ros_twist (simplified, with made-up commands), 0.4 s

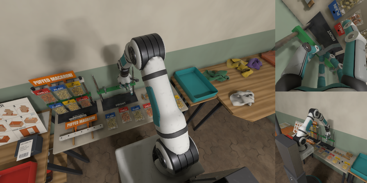R 661 42 241, 15 1 -99, 0 100 1, 12, tips 0 -15 145, 89 -29 145, 6 12 145, -6 12 145, -25 -9 147. Base. Camera 14 162 1007, 57 -20 -79, -33 -94 0

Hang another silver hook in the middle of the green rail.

twist: {linear: {x: 0.091, y: 0.147, z: 0.036}, angular: {x: -0.03, y: -0.01, z: 0.01}}
gripper: {position: 0.032}
thumb: {thumb_x: 0.000, thumb_y: 0.000, thumb_z: 0.000}
index: {index_x: 0.000, index_y: 0.000, index_z: 0.000}
middle: {middle_x: 0.000, middle_y: 0.000, middle_z: 0.000}
ring: {ring_x: 0.000, ring_y: 0.000, ring_z: 0.000}
little: {little_x: 0.000, little_y: 0.000, little_z: 0.000}
cmd_vel: {linear: {x: 0.000, y: 0.000}, angular: {z: 0.000}}
